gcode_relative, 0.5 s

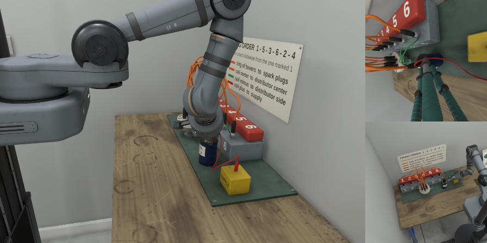R 550 145 134, 38 63 -68, 57 -74 -37, 23. Base. Camera 237 -613 515, 24 90 -37, 97 -25 3

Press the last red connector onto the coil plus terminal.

G91 G1 X-21.3 Y-26.8 Z41.1 A-1.8 B1.4 C-0.6 S23.2
